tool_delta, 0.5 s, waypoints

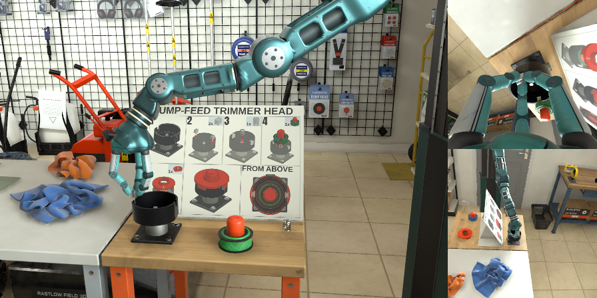R -217 422 1051, -1 99 -11, 93 5 38, 8, tips 0 -14 152, 10 6 152, -11 6 152. Base. Camera 1385, -1 30 95, 100 2 0

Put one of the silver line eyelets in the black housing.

R499501506503498498492t499506497i499498500m506492496 B500500500
